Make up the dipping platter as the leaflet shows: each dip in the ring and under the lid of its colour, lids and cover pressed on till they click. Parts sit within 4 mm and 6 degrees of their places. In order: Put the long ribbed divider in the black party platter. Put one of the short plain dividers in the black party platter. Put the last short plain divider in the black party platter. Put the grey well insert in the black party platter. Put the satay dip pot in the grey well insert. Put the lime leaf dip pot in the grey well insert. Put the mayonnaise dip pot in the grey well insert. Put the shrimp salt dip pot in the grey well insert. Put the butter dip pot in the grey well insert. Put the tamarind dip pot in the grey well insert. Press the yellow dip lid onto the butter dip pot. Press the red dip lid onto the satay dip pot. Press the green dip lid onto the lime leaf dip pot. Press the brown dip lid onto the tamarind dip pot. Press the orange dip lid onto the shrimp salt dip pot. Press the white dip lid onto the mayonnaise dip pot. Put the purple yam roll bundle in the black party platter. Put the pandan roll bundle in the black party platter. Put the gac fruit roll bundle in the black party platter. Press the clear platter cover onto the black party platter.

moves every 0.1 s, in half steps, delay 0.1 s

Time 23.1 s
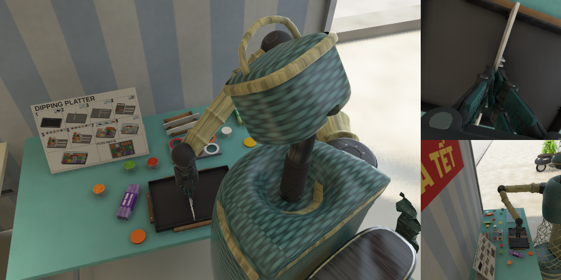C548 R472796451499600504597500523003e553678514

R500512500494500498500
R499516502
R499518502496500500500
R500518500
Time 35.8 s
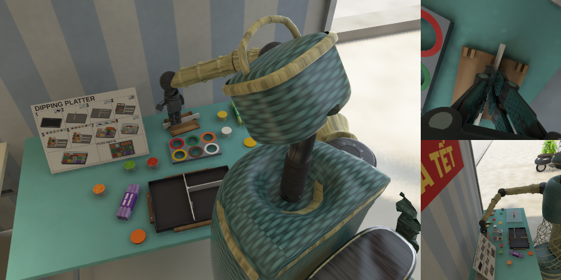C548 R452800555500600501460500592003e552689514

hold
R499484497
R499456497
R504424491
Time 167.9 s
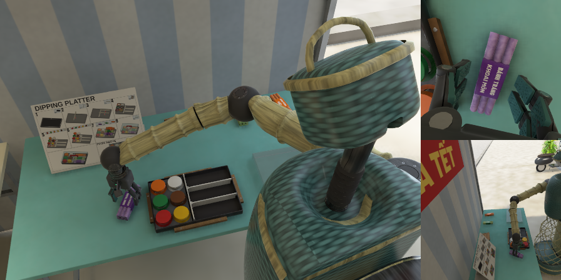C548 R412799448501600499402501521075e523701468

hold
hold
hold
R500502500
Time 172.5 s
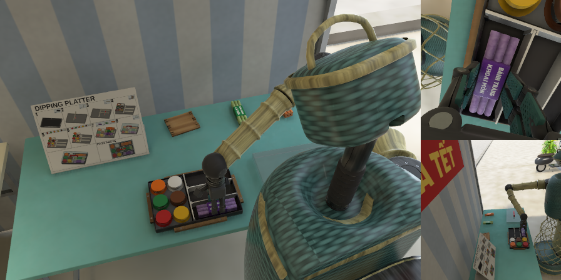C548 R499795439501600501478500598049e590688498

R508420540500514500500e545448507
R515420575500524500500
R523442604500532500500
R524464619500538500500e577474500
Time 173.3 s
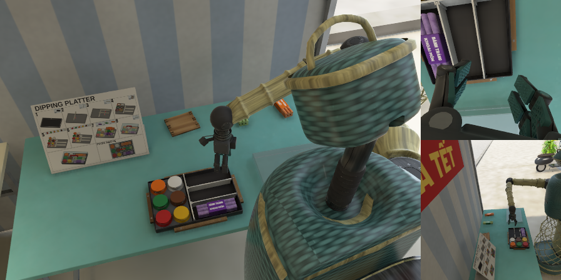C548 R507778477501600500522500598075e615676499

R527498627503542499500e538502496
R526500624502540501500
R526500624502540501500
R527500627503540499500
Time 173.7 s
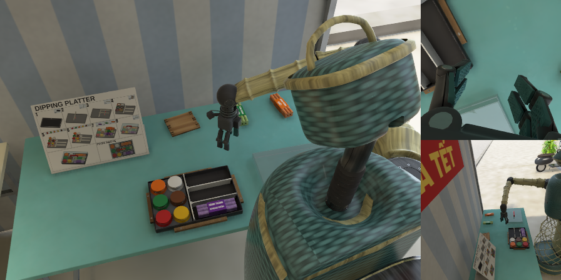C548 R513777509501600500555500584075e625677498

R526500624503540499500
R525498626502542501500
R525498626502542501500
R525500626502540501500e486518503
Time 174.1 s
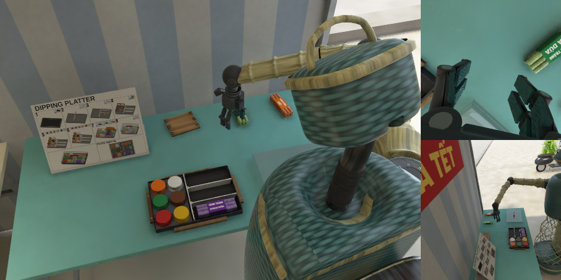C548 R519777533501600499576500566075e626678498

R523504625503540499500
R523512625503540499500
R519526620502538501500
R521542609502536501500
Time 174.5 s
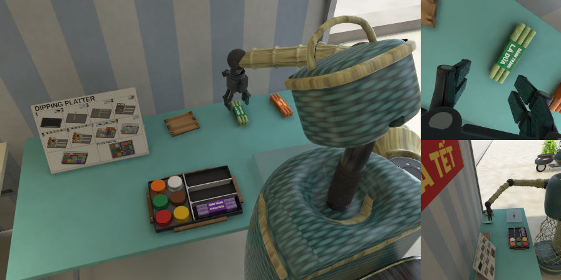C548 R525780565500600499593500536075e618684499

R513556570503522499500
R505556532504510500500
R500538506
hold
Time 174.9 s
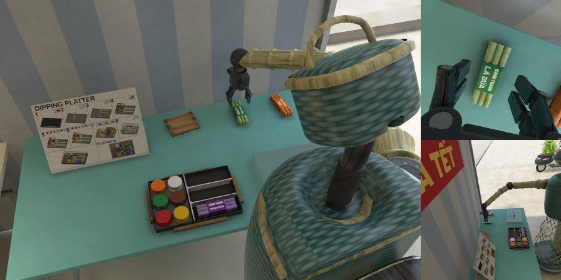C548 R527790575500600500597500525075e611691499

R497500497
hold
R499504497
R501520487500502500500
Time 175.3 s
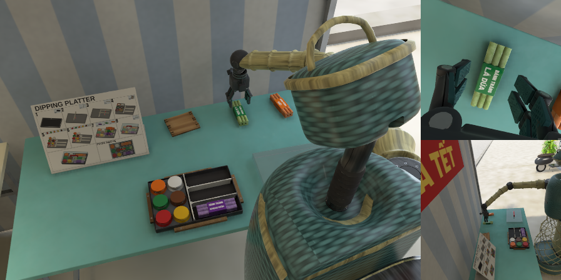C548 R527790574500600500597500526075e611691499

R504534480498504499500
R505540483
R503536488500502500500
R500526494
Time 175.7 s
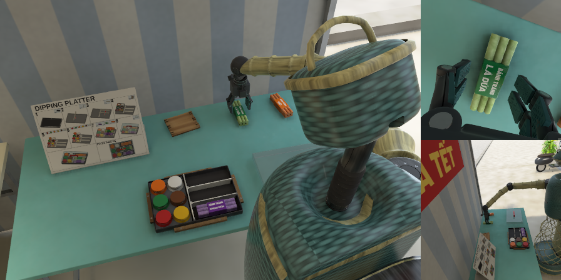C548 R528798571501600500597499524075e612694499

R499512497500500500464
hold
hold
hold
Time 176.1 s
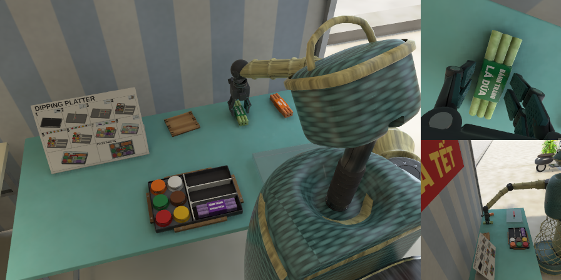C548 R528800571501600500597499524049e611695499

hold
R500500500
R500494500500500500492
R501466498
R498432495
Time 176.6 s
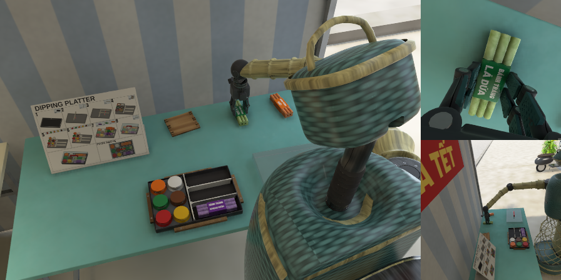C548 R528799571501600499597499524045e612694499

R494402478500492500500e532448502
R487390456500482500500e541440499
R476408424500470500500e541444499
R468436397499460497500e534454496
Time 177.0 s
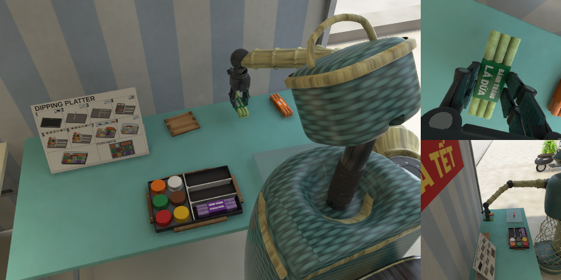C548 R526778564500600501595499532045e621681499

R464466378497454497500e525474497
R465480376496452499500
R465498372497450501500
R461500371497450501500
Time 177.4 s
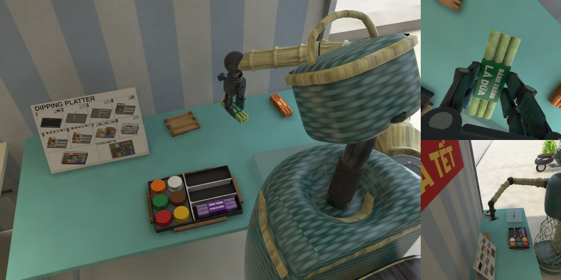C548 R519772542501600501581498559045e625677498

R461500371498450499500
R461500371498450499500
R461500371498450499500e475502503
R461500371498448499500
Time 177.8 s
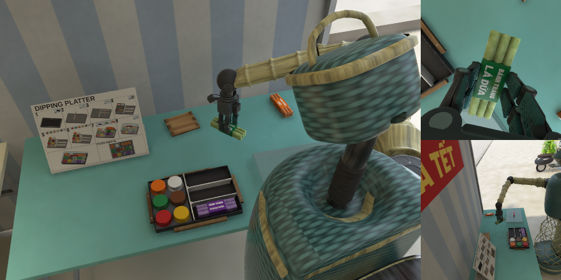C548 R511772514501600501553499585045e624674498

R459502370498448499500
R459502370498450499500
R460506368498450499500
R462512373498450499500e437508503
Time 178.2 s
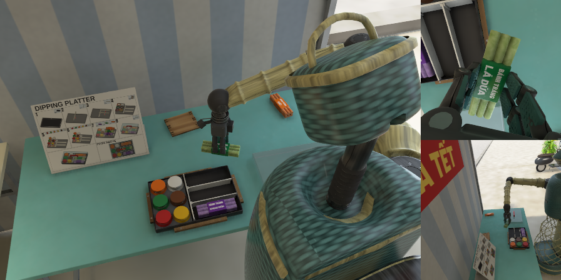C548 R502772483501600501513499599045e611673499

R464532378498452499500e431526501
R468550395498458499500
R480560432498474499500
R491556468497488501500
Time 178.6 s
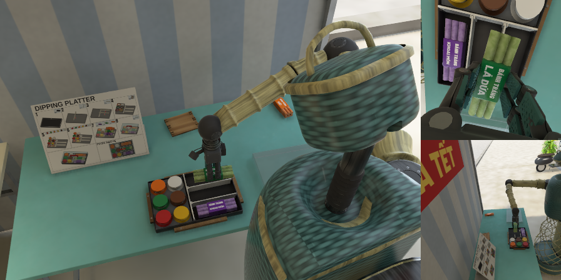C548 R495779460501600501482499598045e600678499

R500538489
R501512498
R500500500
hold
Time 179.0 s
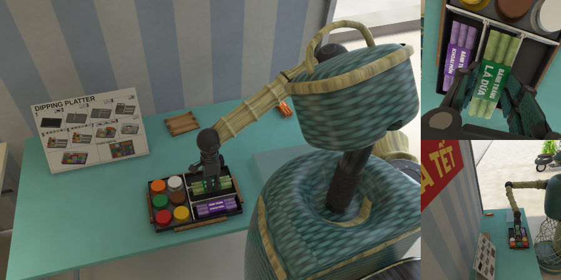C548 R494787456501600500477500597045e596682499

hold
hold
R502498501
R504498501
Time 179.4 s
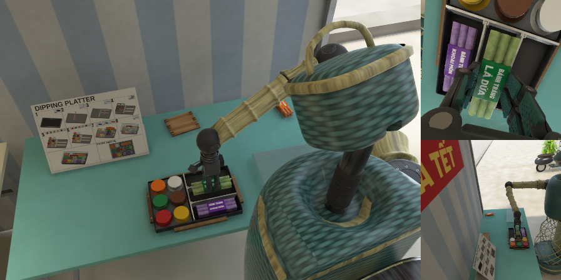C548 R494787456501600500477500597045e596682499

hold
hold
hold
R498522499
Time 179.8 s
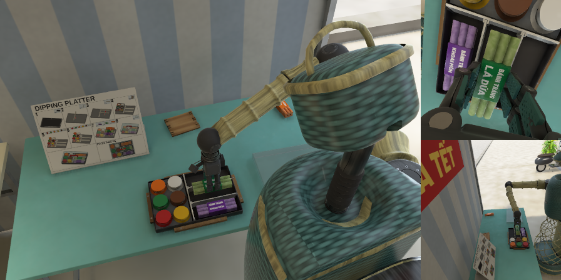C548 R495787457501600500477500597045e597682499

R496544499502500501500
R496552499
R498544499
R501528498
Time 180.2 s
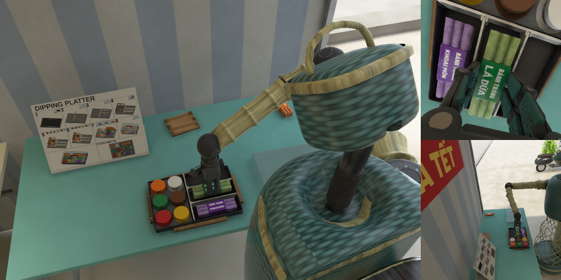C548 R494796457501600500477500597045e594688499

R501508498500500500510
R500500500500500500503
R500494500
R502470501
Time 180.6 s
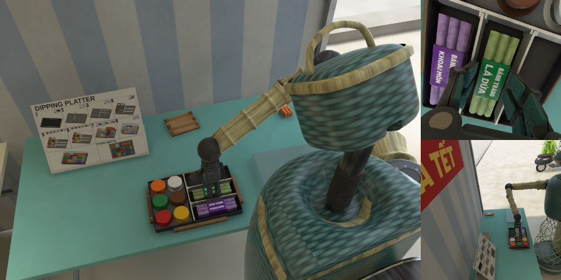C548 R494798456501600501477500597049e594688499

R505438509500502500527
R523416535500512500500
R541418564500522500500e581454502
R557440589500528500500e595470499
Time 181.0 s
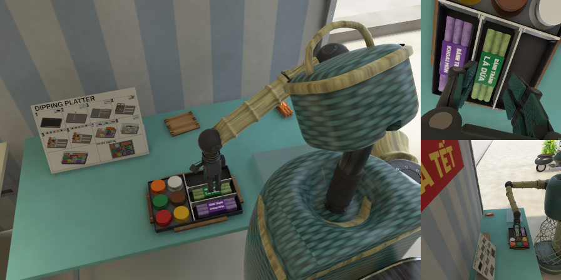C548 R496786460500600501481499598067e599680499

R566466604498534499500e597484495
R570482612500536500500e594484492
R571496608501536498500e588494490
R571498610501536498500e582500487
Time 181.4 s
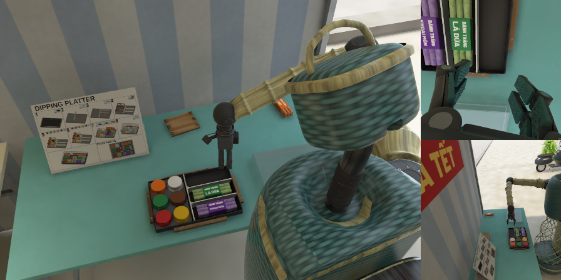C548 R510777481500600500505500600075e620675498

R574500611500538500500
R574500611500536500500
R571498610501536498500
R569498607503536499500e551504486
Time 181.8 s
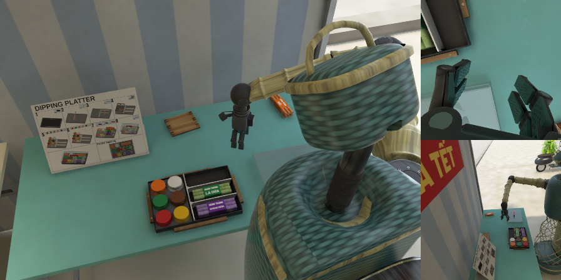C548 R528777509500600500535500594075e640675495

R569498607503536499500e546506486
R571500610500536500500e539508488
R571498610500536500500
R569500607503534499500
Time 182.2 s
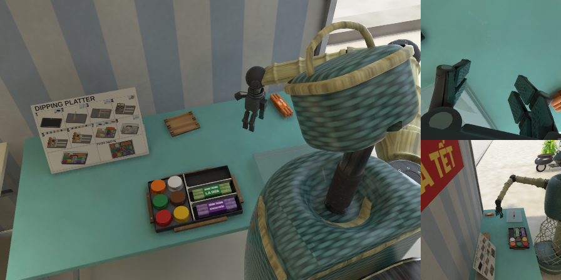C548 R542777530500600499557500582075e648677492

R569498609503536499500
R568498611503536499500
R569500609503536499500
R569504607503536499500e494520504
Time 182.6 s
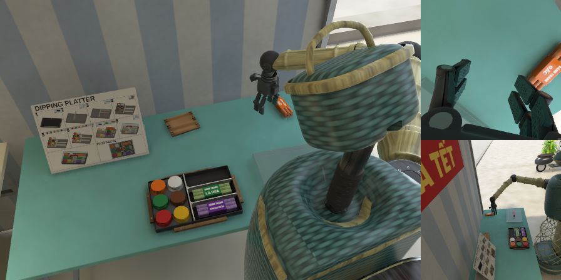C548 R559777557501600500579500561075e651678491

R569508609502534501500
R565526603502532501500
R557544594503530499500
R537558560503520499500
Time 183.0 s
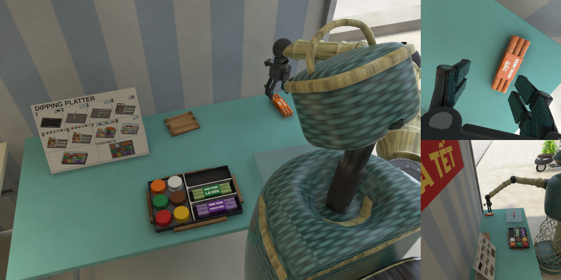C548 R573779577500600499591501541075e648682492

R518558526503510499500
R504536506
hold
R494498498
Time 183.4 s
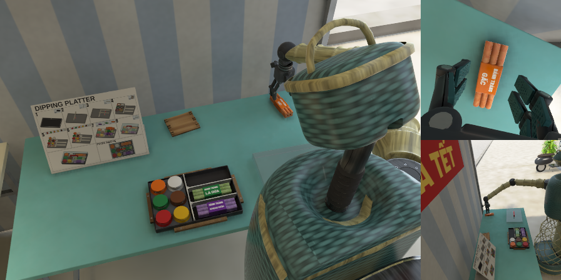C548 R579790586500600499595500532075e642689494

hold
hold
hold
R498498499
R496496499
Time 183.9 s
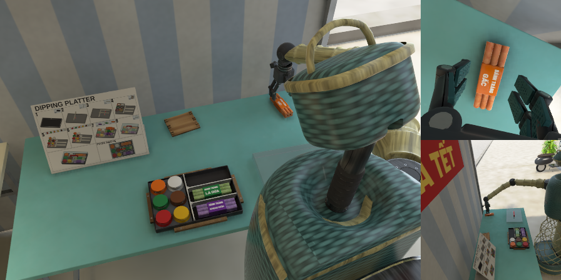C548 R578790586500600500595500532075e642689494

hold
hold
hold
R504518489500494500500
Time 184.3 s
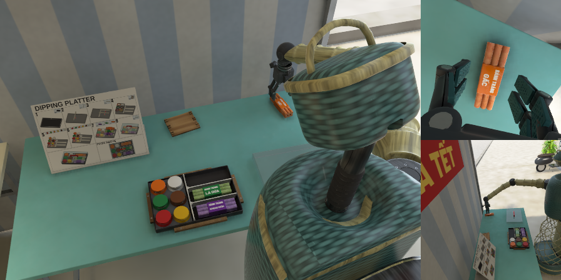C548 R578790586500600500595500532075e642689494

R510536480500490500500
R512542481500492500500
R505538487500494500500
R500526494
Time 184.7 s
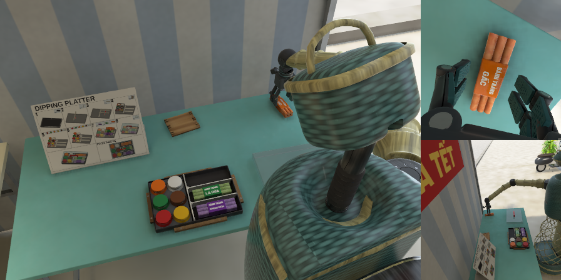C548 R580799582501600500593500538075e644692493

R499510497500498500464
R498500499500500500500
R501498498
hold
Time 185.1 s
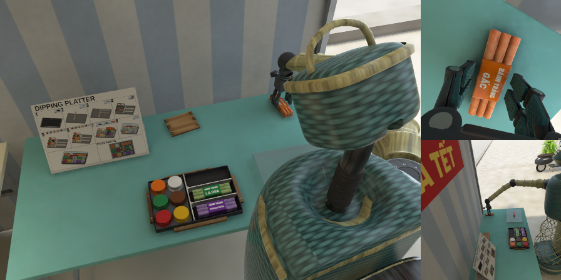C548 R580800582501600500592500538049e644693493

hold
R496500499
R496494499500500500492
R498468499
